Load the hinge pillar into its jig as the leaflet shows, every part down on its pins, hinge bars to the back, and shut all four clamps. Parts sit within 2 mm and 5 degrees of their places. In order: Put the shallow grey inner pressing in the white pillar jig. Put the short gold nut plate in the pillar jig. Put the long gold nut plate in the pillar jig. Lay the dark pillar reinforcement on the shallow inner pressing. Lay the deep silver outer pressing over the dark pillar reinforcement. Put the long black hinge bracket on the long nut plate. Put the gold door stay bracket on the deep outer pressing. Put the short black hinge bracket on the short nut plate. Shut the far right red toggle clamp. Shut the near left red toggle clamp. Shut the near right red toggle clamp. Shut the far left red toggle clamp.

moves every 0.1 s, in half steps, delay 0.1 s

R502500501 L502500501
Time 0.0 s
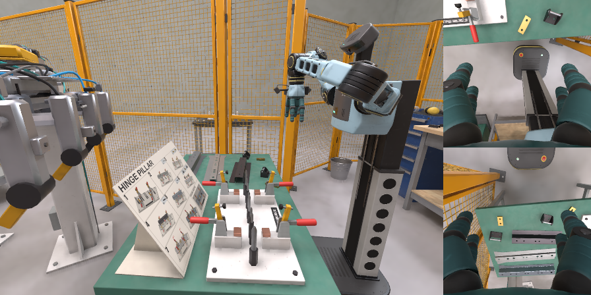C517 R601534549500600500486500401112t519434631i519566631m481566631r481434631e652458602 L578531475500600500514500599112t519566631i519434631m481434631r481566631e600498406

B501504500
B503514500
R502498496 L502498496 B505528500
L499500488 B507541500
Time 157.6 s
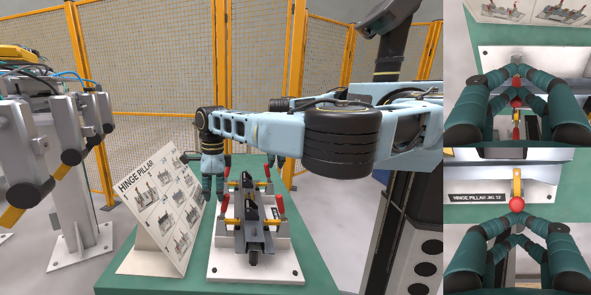C517 R551573440500600500507500600000t518496628i519505630m481505630r481496630e577525511 L493573384500600500506500600000t519507630i519494631m481494631r481507630e541516323

Rt500519488i500468476m500468476r500534474
Rt500514492i500475484m500475483r500527482
Rt500511495i500480489m500480488r500522487
R504500502
Ri500480488
hold
Li500504498
Rt500515492i500475485m500475484r500527483
Rt500518489i500471480m500471480r500531478
Rt500521487i500468476m500467476r500534474
R502492501t500525483i500463469m500463468r500539466 L503492499
R502480501t500527480i500460464m500460463r500541461 L503480499
R502460501t500521484i500465470m500465469r500536468e496474500 L503460499t500502500i500500499m500501499r500501500
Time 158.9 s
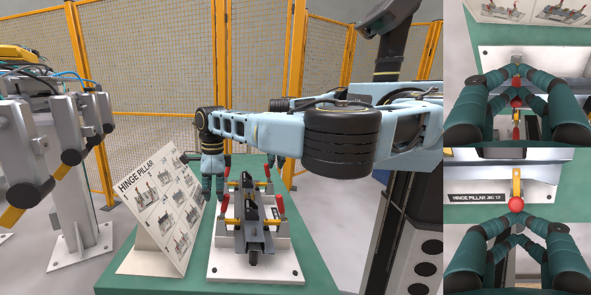C517 R551573440500600500507500600000t518496629i519505630m481505630r481496630e577525512 L493572383500600500506500600000t519507630i519494631m481494631r481507630e541516323

R503440504t500500497i500489491m500489490r500512490e496474500 L503438499t500515502i500486502m500488501r500513502e498472504
R505420512t500473503i500522501m500522501r500477501e501458507 L500418491t500529501i500471501m500473501r500526501
R510404525t500466503i500536502m500535501r500463501e508442515 L497402479t500530500i500468500m500470500r500528500
R513404540t500470502e522430527 L493404461t500519499i500477499e502470496
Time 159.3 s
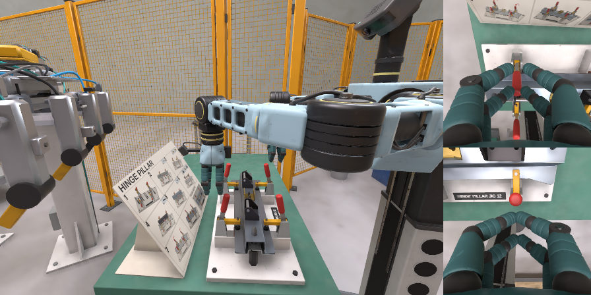C517 R551561442500600500507500600027t518476631i519519630m481519630r481482631e577518513 L492561382500600500506500600044t519532632i519472632m481474632r481527632e541511323

R516418553t500485500i500521501m500521501r500478500e532442534 L490418448r500511499e509478487
R517440555m500508500 L489442445i500496500e510484485
R515464550m500502500r500498500 L491464451i500499500m500498500r500502500
R511482537 L494482463t500499500
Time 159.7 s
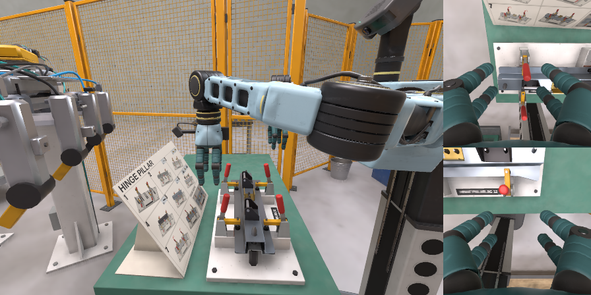C517 R553551449499600500507500600062t518461631i519539631m481539631r481461631e583511519 L491551375500600500506500600062t519539631i519461631m481463631r481537631e543508320

R507494521i500500499
Rt500501500 Li500501500
Ri500499500m500499500
Rr500501500
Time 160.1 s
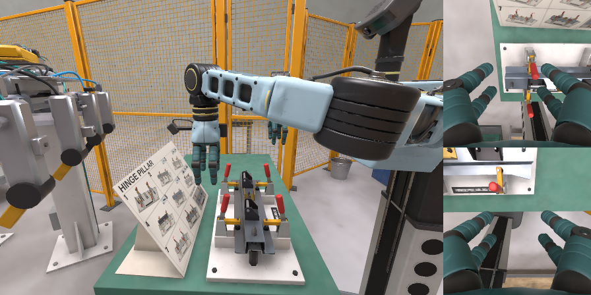C517 R554549452500600500507500600061t518461631i519539631m481539631r481461631e584511520 L490549371500600500506500600061t519539631i519461631m481462631r481538631e544508318

L502498501
hold
hold
hold
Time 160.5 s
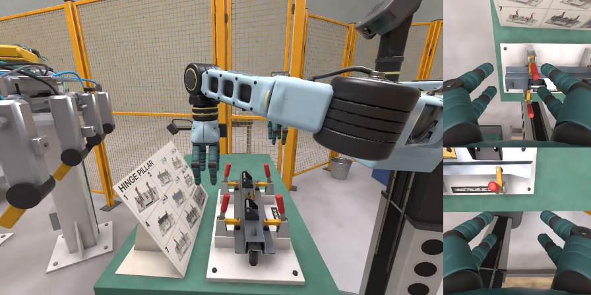C517 R554549452500600500507500600061t518462631i519538631m481539631r481461631e584511520 L490549371500600500506500600061t519539631i519461631m481462631r481538631e544508319

hold
hold
hold
hold
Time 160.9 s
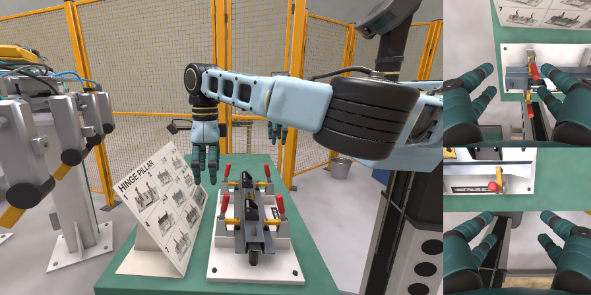C517 R554549452500600500507500600061t518462631i519538631m481539631r481462631e584511520 L490549372500600500506500600061t519539631i519461631m481462631r481538631e544508319

done
